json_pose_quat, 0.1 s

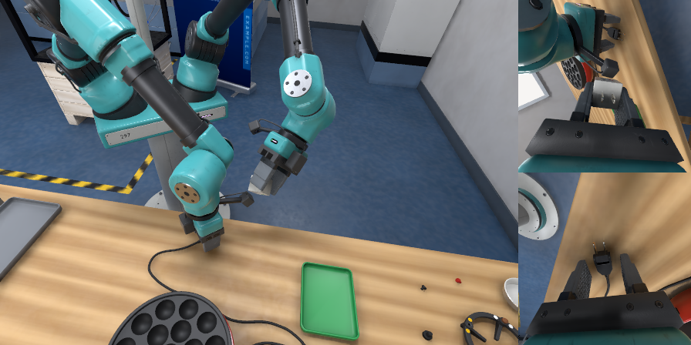R 687 -72 19, 0 0 -100, 100 3 0, 48. L 715 62 156, 20 -69 -70, 1 71 -70, 35. Camera 1034 -163 565, -60 39 -69, 50 86 5
{"right": {"position": [0.687, -0.072, 0.019], "rotation": [0.001, 0.697, 0.717, 0.000], "gripper": 0.048}, "left": {"position": [0.715, 0.062, 0.156], "rotation": [0.097, -0.035, 0.921, -0.376], "gripper": 0.035}}

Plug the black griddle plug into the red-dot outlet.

{"right": {"position": [0.687, -0.072, 0.015], "rotation": [0.002, 0.697, 0.717, 0.001]}, "left": {"gripper": 0.026}}
